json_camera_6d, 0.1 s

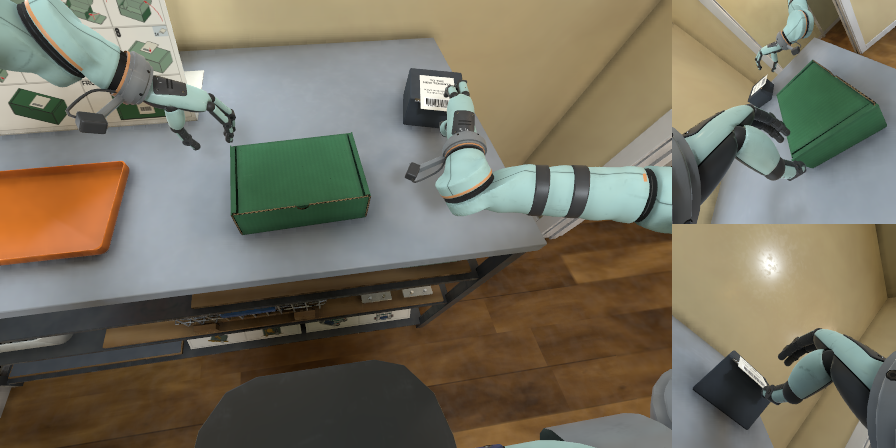R 210 -217 565, 9 -41 91, 9 -90 -42, 42, tips 13 12 104, 17 66 106, 4 66 105. L -206 -140 490, 5 47 88, -94 33 -12, 40, tips 13 -13 104, 18 -66 105, 3 -65 105. Base. Head -8 50. Camera 1304, 2 -50 -86
{"right": {"position": [0.210, -0.217, 0.565], "rotation": [-0.992, -0.121, 0.048, 0.090, -0.903, -0.421], "gripper": 0.042, "thumb": [0.013, 0.012, 0.104], "index": [0.017, 0.066, 0.106], "middle": [0.004, 0.066, 0.105]}, "left": {"position": [-0.206, -0.140, 0.490], "rotation": [0.347, 0.816, -0.462, -0.936, 0.330, -0.121], "gripper": 0.040, "thumb": [0.013, -0.013, 0.104], "index": [0.018, -0.066, 0.105], "middle": [0.003, -0.065, 0.105]}, "base": [0.000, 0.000, 0.000], "head": [-0.139, 0.865]}

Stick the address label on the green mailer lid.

{"right": {"position": [0.210, -0.217, 0.565], "rotation": [-0.992, -0.121, 0.048, 0.090, -0.903, -0.420], "gripper": 0.042, "thumb": [0.013, 0.012, 0.105], "index": [0.017, 0.065, 0.106], "middle": [0.004, 0.065, 0.105]}, "left": {"position": [-0.207, -0.140, 0.490], "rotation": [0.347, 0.816, -0.462, -0.936, 0.330, -0.121], "gripper": 0.040, "thumb": [0.013, -0.013, 0.104], "index": [0.018, -0.066, 0.105], "middle": [0.004, -0.065, 0.105]}, "base": [0.000, 0.000, 0.000], "head": [-0.138, 0.865]}
